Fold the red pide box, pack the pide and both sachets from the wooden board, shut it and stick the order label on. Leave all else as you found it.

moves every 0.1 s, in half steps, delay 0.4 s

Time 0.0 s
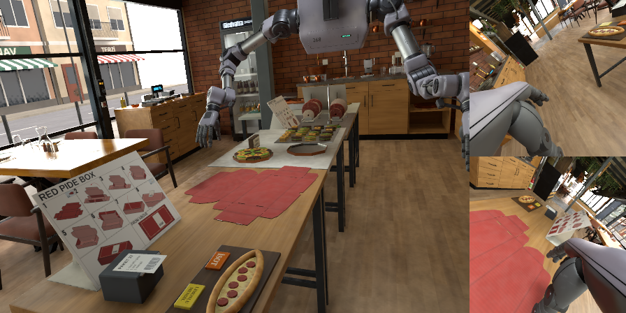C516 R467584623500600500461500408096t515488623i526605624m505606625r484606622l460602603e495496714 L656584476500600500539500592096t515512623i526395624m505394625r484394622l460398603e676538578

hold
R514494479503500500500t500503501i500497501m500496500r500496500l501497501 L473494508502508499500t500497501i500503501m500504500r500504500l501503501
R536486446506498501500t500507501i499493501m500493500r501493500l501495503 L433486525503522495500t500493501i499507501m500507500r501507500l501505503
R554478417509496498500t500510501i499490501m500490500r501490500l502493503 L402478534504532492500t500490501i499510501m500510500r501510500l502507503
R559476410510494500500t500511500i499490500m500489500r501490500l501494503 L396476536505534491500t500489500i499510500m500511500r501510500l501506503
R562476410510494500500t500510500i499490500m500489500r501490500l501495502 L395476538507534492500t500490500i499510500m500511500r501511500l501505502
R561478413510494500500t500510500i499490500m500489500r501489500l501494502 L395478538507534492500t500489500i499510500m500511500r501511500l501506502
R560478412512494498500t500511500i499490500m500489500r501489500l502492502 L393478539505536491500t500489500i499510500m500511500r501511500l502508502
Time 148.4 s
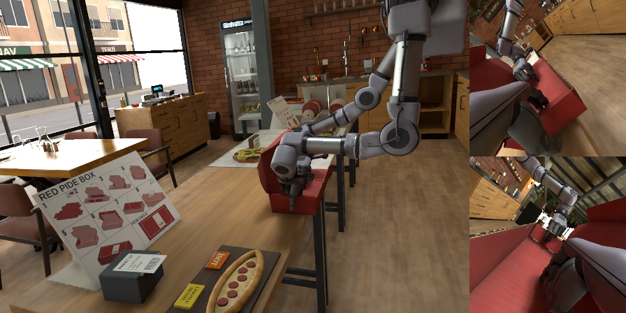C516 R556631576481589458461454421000t521544580i520546624m505543574r489540566l473537560e628550588 L539624523492599508463504407053t515486624i524418625m505419626r489461565l473463559e604560468

Li500499499
Lt500497500
Lt499497500i500499500
Lt499497500i500499500
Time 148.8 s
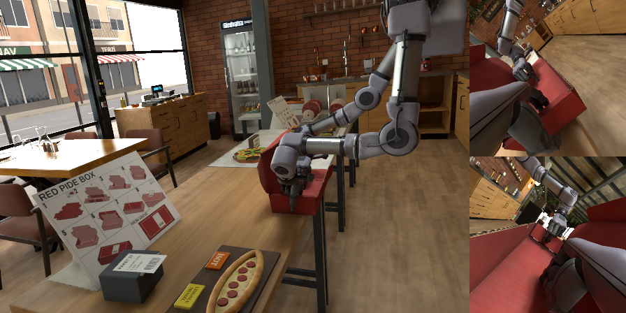C516 R556631576481589458461454420000t521544580i520546624m505543574r489540566l473537560e628550588 L539625523492599507463504407049t515482624i524418626m505419625r489460561l473463559e603560469

Lt500497500
Lt500497500
Ri498480489 Lt500497500
hold
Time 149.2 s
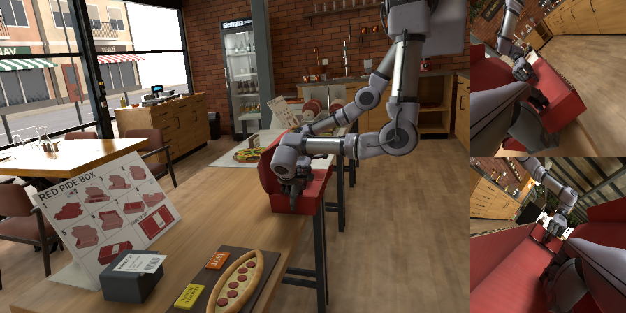C516 R556631576481589458461454420000t521544580i520547624m505543574r489540566l473537560e628550588 L539625523492599507463504407046t515478624i524416625m505418625r489460560l473463559e603560469

Lt500497500
hold
Lt500498500
Lt500498500
Lt500498500
Lt500498500
Lt500498500
Lt500498500
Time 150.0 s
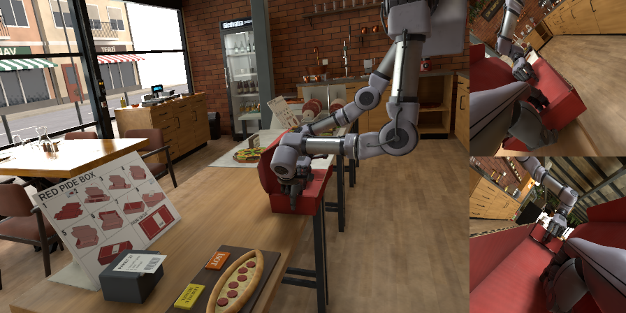C516 R556631576481589458461454420000t521544580i520547624m505543574r489540566l473537560e628550588 L539625523492599507463504407040t515472624i524416625m505418625r489460560l473463559e603560469

Lt500498500
hold
Lt500498500
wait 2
Lt500498500
hold
Lt500498500
Ri498480489 Lt500496498i500504500m500504499
Lt502482493i499511500m500511498r500499503l500500498
Ri498481489 Lt504470486i499518498m500517496r500499501
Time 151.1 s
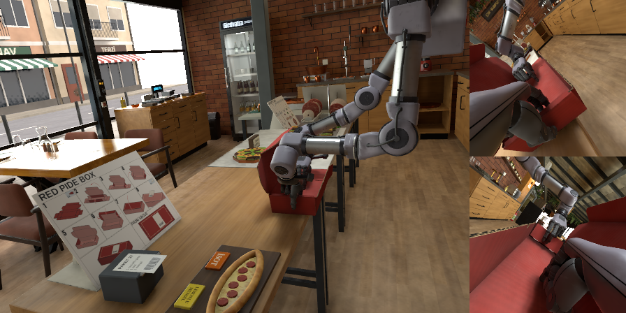C516 R556631576481589458461454420000t521544580i520547625m505543574r489540566l473537560e628550588 L539625523492599507463504407034t515466624i524416625m505418625r489460560l473463559e603560469

Lt504468483i499517497m500517495r500499499l500500497
Lt505466483i499515497m500514496r500500499
Ri498481490 Lt505466483m500511497r500500499l500500498
Ll500500498
Ll500500498
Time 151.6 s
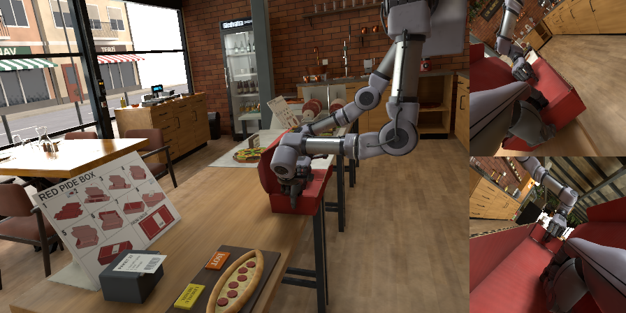C516 R556631576481589458461454420000t521544580i520547625m505543574r489540566l473537560e628550588 L539625523492600506462503407020t515463623i523427625m505428623r488457559l473463557e603560469

Ri498480489 Ll500499498
Ri498478489 L504516498r500501499l500499498
Ri498478488 Ll500499498
Ll500499498
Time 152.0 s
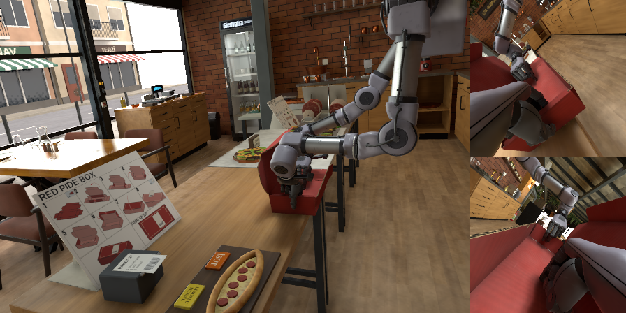C516 R556631576481589458461454420000t521544580i520548625m505543574r489540566l473537560e628550588 L539625523492600505462501408015t515462623i522432624m505433623r488455558l473463554e603560470

Ri498480489
Ri498479489 Ll500499499
Ll500499499
hold
Ri498480490
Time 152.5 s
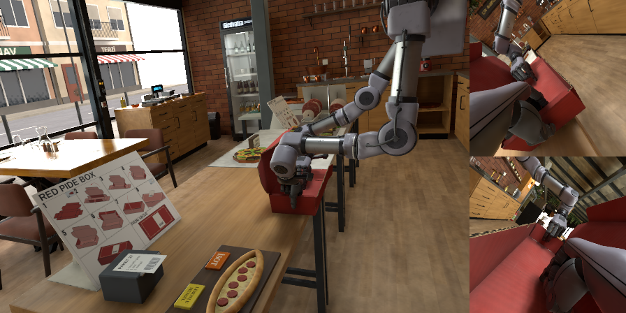C516 R556631576481589458461454420000t521544580i520547625m505543574r489540566l473537560e628550588 L539625522492600505462501408014t515462623i522432624m505433623r488455558l473461552e603560470

hold
Ri498481490
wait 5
Ri499481490
hold
hold
L504514498
hold
hold
L504510498500496496500
L504506496
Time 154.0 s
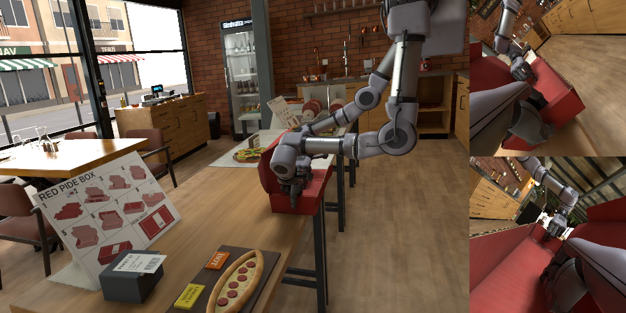C516 R556631576481589458461454420000t521544580i520548625m505543574r489540566l473537560e628550588 L539625522492600505462501408014t515462623i522432624m505433623r488455558l472460551e603560470

L504502496498498496500
L504498494498498496500
Li499509497
L502500496506498494500m500509496
L502498496514498491500t505466483i499513496m500513495
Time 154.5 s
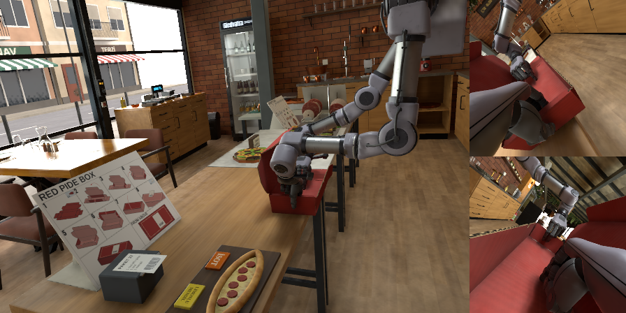C516 R556631576481589458461454420000t521544580i520548625m505543574r489540566l473537560e628550588 L539625522492600503462500407014t515461623i522432624m505432623r488455558l472460551e604560470

L502496494520498489500i499512497
L502496492524498489500t506465482
Ri498480489 L500496494524498489500
L500496494524498489500
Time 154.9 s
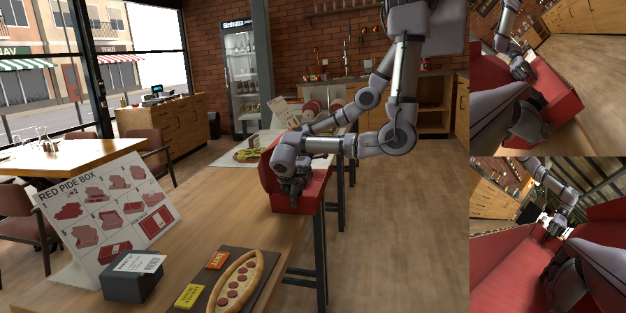C516 R557631576481589458461454420000t521544580i521548625m505543574r489540566l473537560e628550588 L539625522493600504462501407013t514460623i522432624m505432623r488455558l472460551e603560470

Ri498479489 L500494494524498489500
L500494494523500487500
Ri498479488 L500494496523500487500t507464480i499513496m500515494
L500492496522498489500
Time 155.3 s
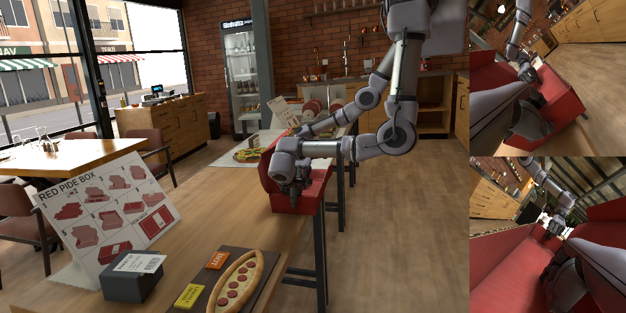C516 R556631576481589458461454420000t521544580i520548625m505543574r489540566l473537560e628550588 L539624522499598518463516409011t514459624i522433624m505433624r488455558l472460551e600559463

L500492496520498491500
Ri498479489 L502492498518500491500
Ri498480490 L500490500518500491500t508465481i499514495m500517492r500501498
Ri498480489 L500490500520500493500
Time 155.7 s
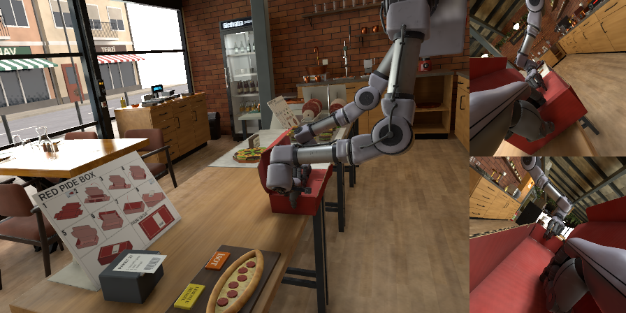C516 R556631576481589458461454420000t521544580i520548625m505543574r489540566l473537560e628550588 L539624521506594532465532412010t513458624i522433624m505433624r488455558l472460551e595557459

Ri498479489 L500488500518500493500
L500488502514500495500
L500488504506502498500
Ri498480489 L502490504498502502500t509467482m500518491
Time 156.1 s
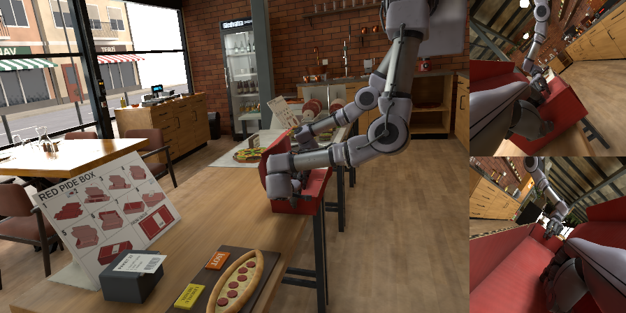C516 R557631576481589458461454420000t521544580i520547625m505543574r489540566l473537560e628550588 L539624521510590542467543416009t513457623i522433625m505432625r488456557l472460551e592556457

L502490506492502504500
L504492508482500507500
L504494510474500511500
L505496512471500513500
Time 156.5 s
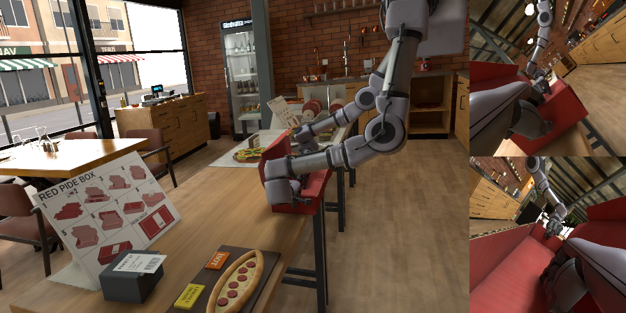C516 R556631576481589458461454420000t521544580i520547624m505543574r489540566l473537560e628550588 L539624520512588546468547418009t513456623i522432625m505432625r488457556l472460551e590555457

L505500512471500513500
L504504512476500509500
L506508510480500507500
L506512510482500507500
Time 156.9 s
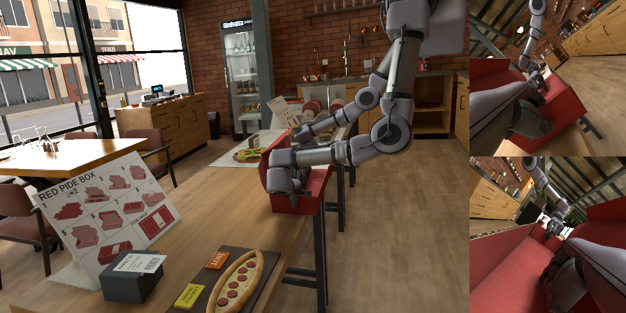C516 R556631576481589458461454420000t521544580i520546624m505543574r489540566l473537560e628550588 L539625521505595532465531412008t514456624i522433624m505433624r488457555l472460551e594556458

L506516510480500505500
L506520510480500505500t505467481i499512497m500513495
L506524510480500505500
Ri499482490 L506524510484500503500
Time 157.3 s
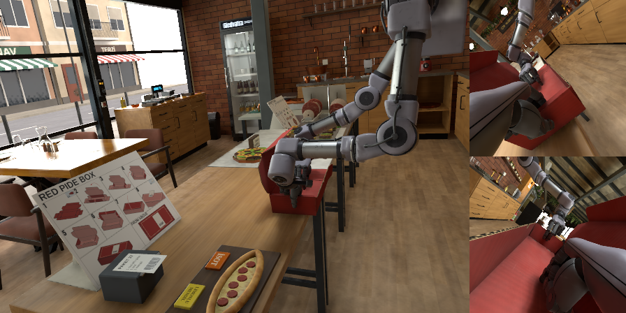C516 R556631576481589458461454420000t521544580i520545624m505543574r489540566l473537560e628550588 L539624521498599517464515408006t515455623i522434624m505434624r488458552l472460551e599558462

hold
hold
Ri499483491 L508524510t504475487i499510498m500511497r500499504
Lt501491496i500503499m500504499r500500501
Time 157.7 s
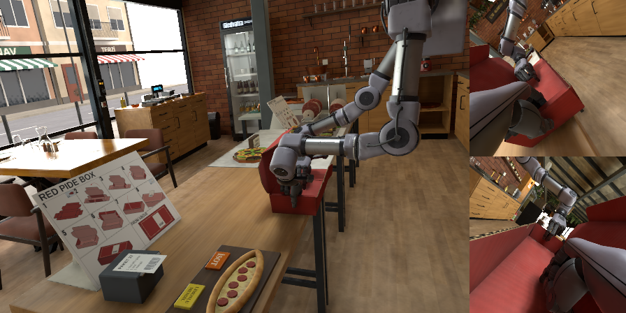C516 R556631576481589458461454420000t521544580i520545624m505543574r489540566l473537560e628550588 L539624521493599508463505407006t515454623i522433624m505433624r488459550l472460551e603559466

Ri499484492 L508524512494502496500t500501500i500499500m500499500r500499500
L508524512r500500501
Ri499484492 Lt500498499i500499500m500499500r500500501
Ri499483491 L508522508496500496500t500497499i500499500m500499500r500500501
L508520508t500502499i500496501m500496501r500500505l500501502
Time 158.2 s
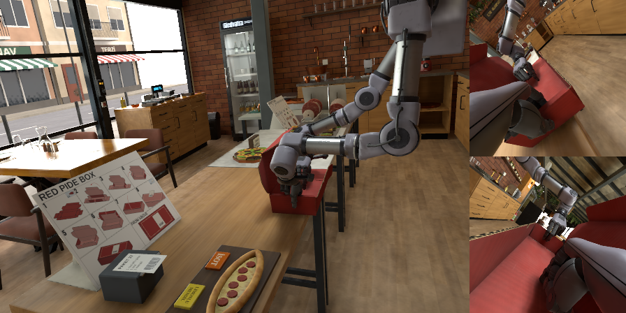C516 R556631576481589458461454420000t521544580i520546624m505543574r489540566l473537560e628550588 L539624521493599507463504407008t515456624i522433624m505433624r488459549l472460551e603560467

Ri499484492 Lt500509499i501491501m500491501r500499510l500501504
Lt500515499i501488501m500489501r500499515l501502505
L508518506498500494500t500516500i501489501m500493501r500498518l500502505
Lt500509500i500495500m500498500r500496522l500501504
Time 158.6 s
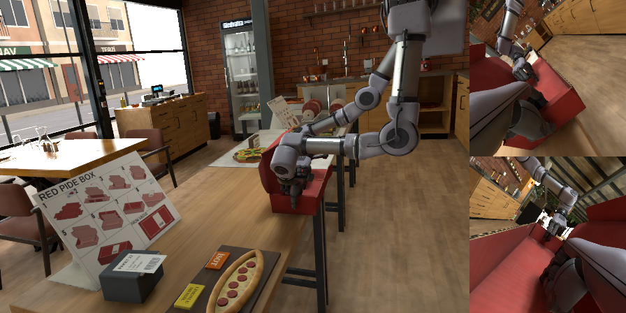C516 R556631576481589458461454420000t521544580i520547624m505543574r489540566l473537560e628550588 L539625522492599507463504407015t515461625i523431624m505431624r488460546l472460551e603560468

Li500501500m500501500r500494520l500500503
Ri499485492 Li500504499m500502500r500497513l500500502
Li500504500m500502500r500496514
Ri499483492 Li500504500m500502500r500497512l500500501
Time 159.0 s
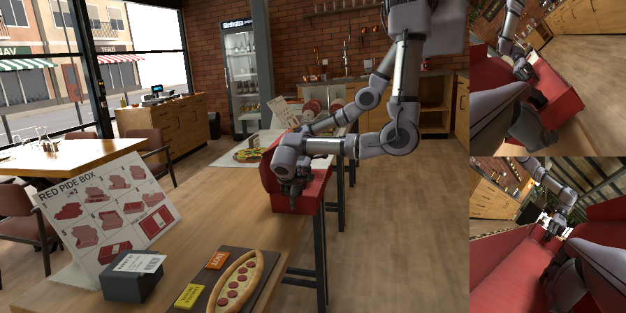C516 R556631576481589458461454420000t521544580i520545624m505543574r489540566l473537560e628550588 L539625522493599508463505407042t515476624i524417626m505420625r489462557l473463556e603560467

Ri499483491 Li500503500
Li500503500r500497511
Ri499484492 Lm500501500r500497511
Lm500502500
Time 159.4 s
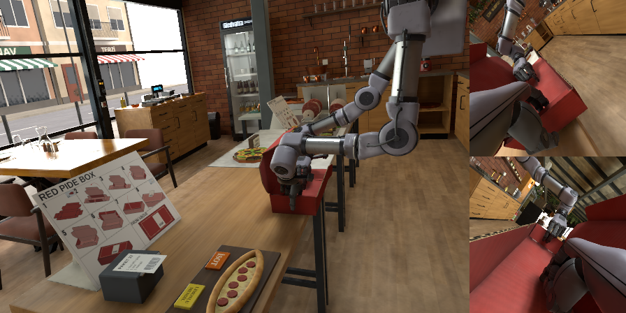C516 R556631576481589458461454420000t521544580i520547625m505543574r489540566l473537560e628550588 L539625523493599507463504407040t515477624i523421625m505422625r489459565l473463559e603560469

Ri499483491 Lm500502500r500498511
Ri499483492 Lm500503500r500498510
hold
Lr500498509
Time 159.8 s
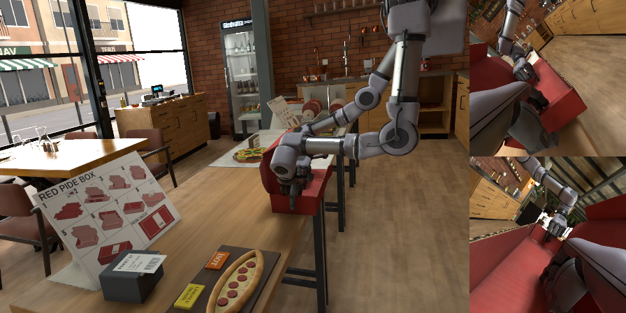C516 R556631576481589458461454420000t521544580i520547624m505543574r489540566l473537560e628550588 L539625523493599508463504407038t515477624i523424625m505424625r489459567l473462559e603560468

Lt500499501
Ri499484492 Li500501500
Li500502500r500499508
Li500503500m500502500
Ri499485493 Lt500498500i500502500m500501500r500500502
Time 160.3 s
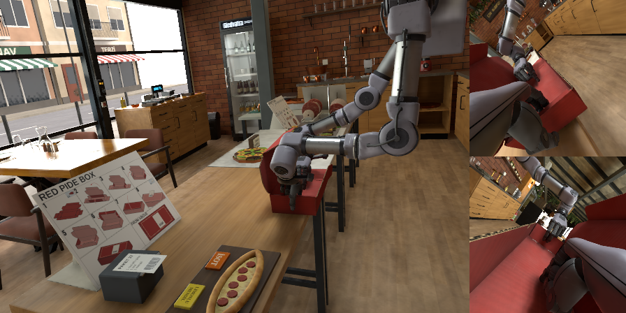C516 R556631576481589458461454420000t521544580i520546624m505543574r489540566l473537560e628550588 L539624523493599508463504407037t515477624i523424625m505426625r489459568l473462559e603560468

L508516498494500496500t500495500i500504500m500499500r500500499
Ri499485493 L508512496492500496500t500495500i500505500
Ri499484492 L506506494490500496500t500495500i500502500m500499500
L506502492t500495500i500498500
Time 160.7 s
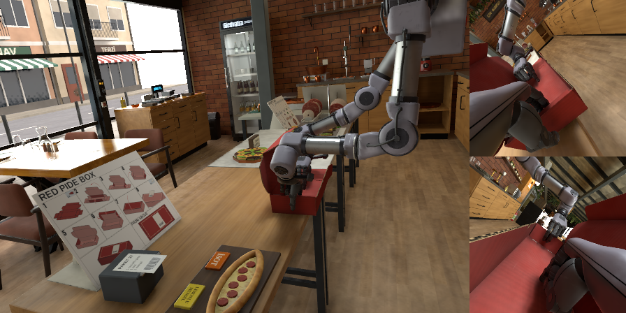C516 R556631576481589458461454420000t521544580i520547624m505543574r489540566l473537560e628550588 L539625523493599508463504407035t515476625i523426625m505427625r489460567l473462559e603560468

Ri499485492 Lt500495500i500498500
Lt500495500
Lt500495500
Ri498481490 Lt500495500
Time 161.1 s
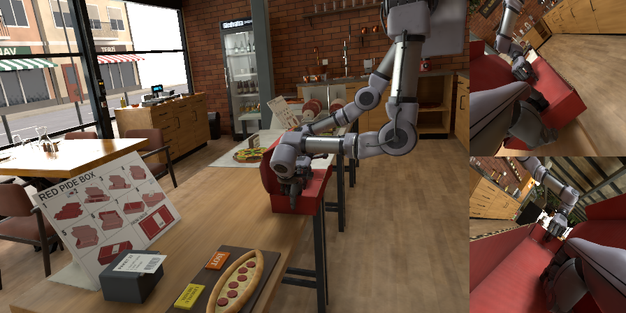C516 R557631577481589459461454420000t521544580i520548625m505543574r489540566l473537560e628550588 L539625523493600504463501407028t515470625i523429625m505425625r489460565l473462559e604560470

Lt500495500
Lt500497499m500501500
Lt502485494i499509498m500508498r500500499l500500499
Lt504472486i499516496m500514495r500500497l500500497
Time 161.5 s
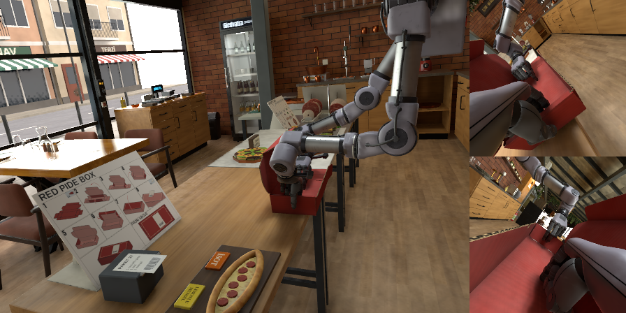C516 R557631577481589458461454420000t521544580i521549625m505543574r489540566l473537560e628550589 L539624522493600503463500407023t515464625i523426626m505425625r489460565l473462559e603560470

Ri498480490 Lt505465481i498519495m500517494
Lm500512496r500500497
Ri498480490 Lt505467482r500500497l500500498
Ri498481490 L506506498502498498500r500499498l500500498
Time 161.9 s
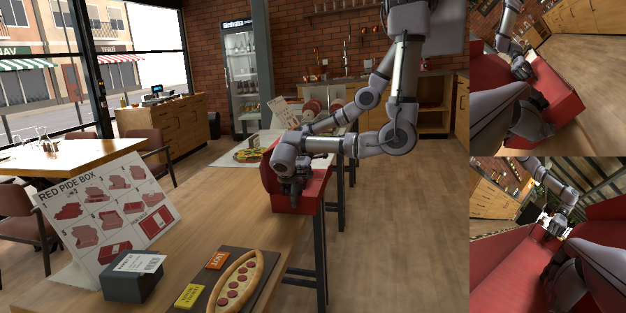C516 R557631576481589458461454420000t521544580i521549625m505543574r489540566l473537560e628550589 L539624522493600503463500407016t515461624i523430625m505430624r489459565l473462559e604560470

Ri498481491 Lr500499498l500500498
L506504500r500499498l500499498
hold
Lt506468482l500499498
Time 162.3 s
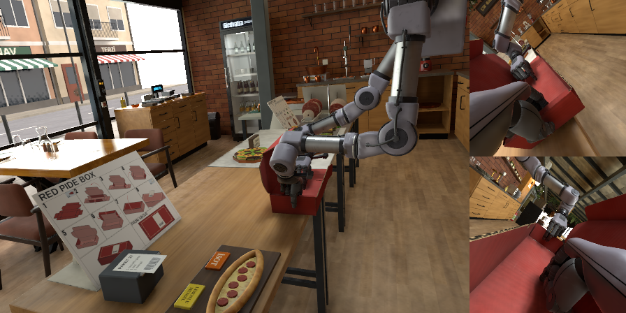C516 R556631576481589458461454420000t521544580i520548625m505543574r489540566l473537560e628550588 L539624522493600502463500407009t514458623i522435624m505435623r488457561l473462556e604560470

Ri499482491 L506504502502500498500r500501499l500499498
hold
Ll500499499
L504504502504498496500l500499499
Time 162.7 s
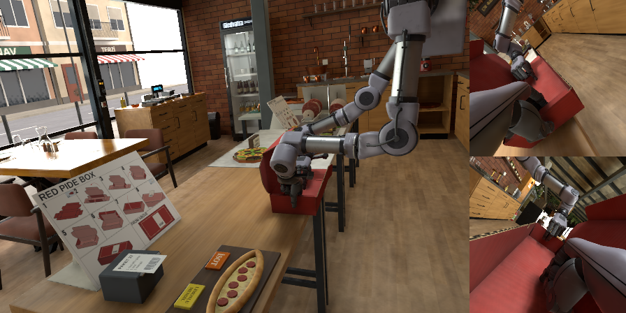C516 R556631576481589458461454420000t521544580i520546624m505543574r489540566l473537560e628550588 L539625521493600503463500407007t514457623i522435624m505435623r488455559l473462553e604560469

Ri499483491 L504502500512498493500t507468482r500501499
L504500498520500489500
Ri499484492 L504500496524500489500
Ri499483491 L502498496524498489500
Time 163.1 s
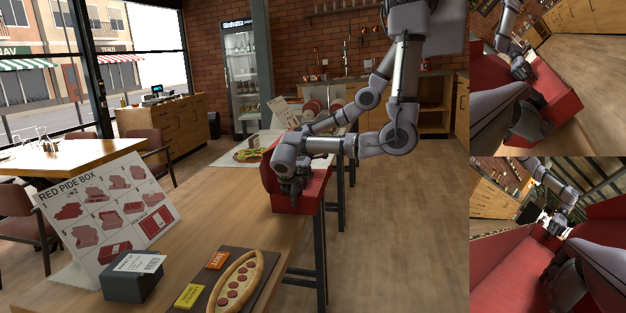C516 R556631576481589459461454420000t521544580i520546624m505543574r489540566l473537560e628550588 L539625521493600503463500407006t514457623i522436624m505436623r488455559l472460552e604560469

L504496496524498489500
L502496498523500487500t507467481i499511497m500509497
L502494498523500487500t507466481
Ri499482491 L502494498524500489500i499512496m500510496
